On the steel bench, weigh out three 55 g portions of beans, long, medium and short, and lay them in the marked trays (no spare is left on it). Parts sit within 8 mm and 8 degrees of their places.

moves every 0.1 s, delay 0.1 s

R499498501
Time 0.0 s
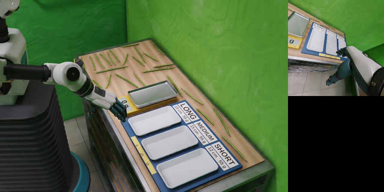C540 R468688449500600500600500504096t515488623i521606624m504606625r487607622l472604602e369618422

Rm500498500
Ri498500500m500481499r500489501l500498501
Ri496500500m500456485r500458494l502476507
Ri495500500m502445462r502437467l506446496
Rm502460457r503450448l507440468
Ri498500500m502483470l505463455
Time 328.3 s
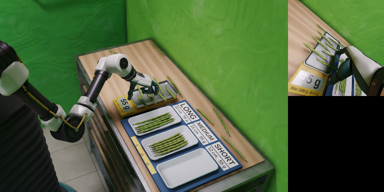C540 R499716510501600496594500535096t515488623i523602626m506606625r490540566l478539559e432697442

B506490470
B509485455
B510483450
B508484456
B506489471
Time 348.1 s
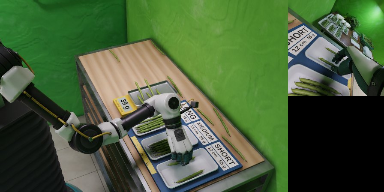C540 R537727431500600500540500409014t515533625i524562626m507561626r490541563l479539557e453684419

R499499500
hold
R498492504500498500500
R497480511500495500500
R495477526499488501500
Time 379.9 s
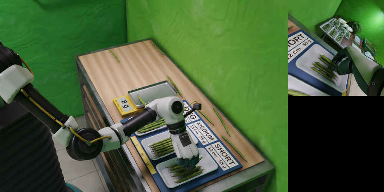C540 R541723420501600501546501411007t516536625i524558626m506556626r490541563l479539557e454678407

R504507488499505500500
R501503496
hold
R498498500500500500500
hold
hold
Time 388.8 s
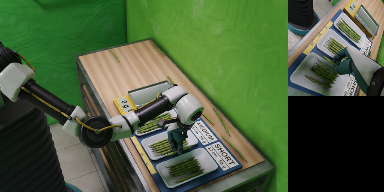C540 R533723438517591463461540583007t514536625i524558626m506557626r490540563l479539557e463669411

R508500478500498500500
R511500471499498501500
R512501470499498500500
R510503474500498500500
R507505480500498500500
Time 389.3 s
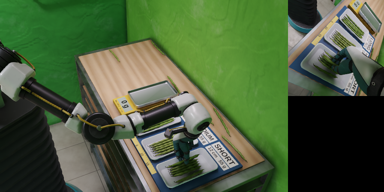C540 R539724426518591463459541581007t514536625i524558626m506557626r490540563l479539557e466666413

R502507489
R499507496
R498503499499500500500
hold
hold
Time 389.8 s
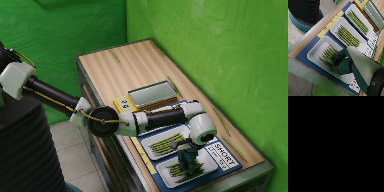C540 R542729420517591463457541581007t514536625i524558626m506557626r490540563l479539557e468663419

hold
hold
hold
R495497501
hold
R496497500
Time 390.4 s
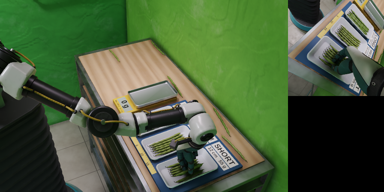C540 R541729420518591463457541580007t514536625i524558626m506557626r490540563l479539557e468664417

hold
hold
Rt500503499m500499500
Rt500501500i500499500m500499500
Rt500498500i500502500m500502500
Rt500496500i500504500m500504500
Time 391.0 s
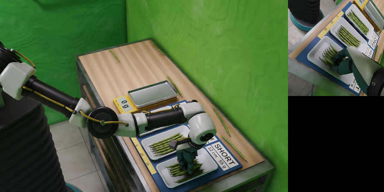C540 R541728420517591463457541580007t514536625i524558626m506558626r490540563l479539557e468664417

Rt500496500i500505500m500504500
Ri500502500m500503500r500500501l500500501
Rr500500502l500500502
Rt501500499m500500499
R497495500t501501499r500500502
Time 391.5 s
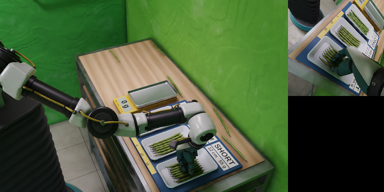C540 R541728420518591463457541581016t514531625i524562626m506562626r490540564l478539558e468664417

R497487500i500499500l501500501
R497478500
R497471500
R497468500
R497470499
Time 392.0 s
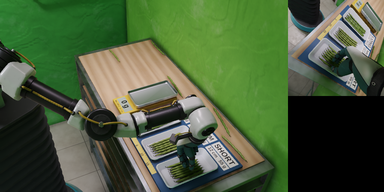C540 R541721420518591463457541580014t515532624i524561626m506562625r490540566l479539559e467662413

R497477500
R497488500
hold
hold
R498498501
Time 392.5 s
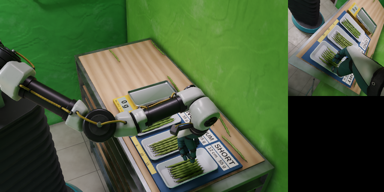C540 R541712420518591463457541581014t515532624i524561626m506562625r490540566l479539559e468659408

hold
R498493500502500500500t500490500i500510500m500510500
R498481499505500502500t500478500i500518500m500522500
R498470498508499504500t500468500i500528500m500529500
R498465499510499504500t500468499i500535498m500534500
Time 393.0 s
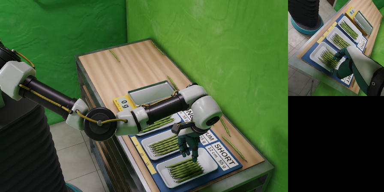C540 R541707420516593468456536582043t515518625i524575626m506577625r490540566l479539559e468657408

R498468499510500504500t500478499i500526498m500524500
R498473499508500503500t500487498
R497482500505500502500
R496490500502500501500
hold
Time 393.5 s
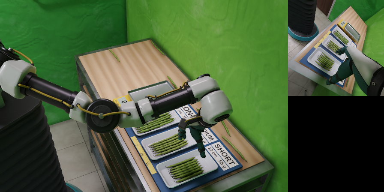C540 R541694420510598482454521586096t515488623i524606624m506606626r490540566l479539559e472649409

hold
hold
hold
hold
R497499501
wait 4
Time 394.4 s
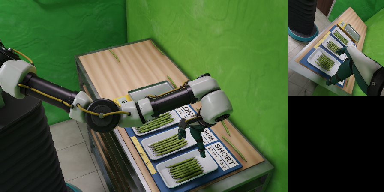C540 R541694420510598481454521586096t515488623i524606624m506606626r490540566l479539559e472649409

hold
hold
hold
hold
hold
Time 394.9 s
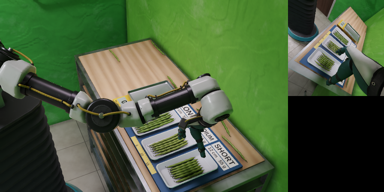C540 R541694420510598481454521586096t515488623i524606624m506606626r490540566l479539559e472649409

hold
hold
hold
hold
hold
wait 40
done
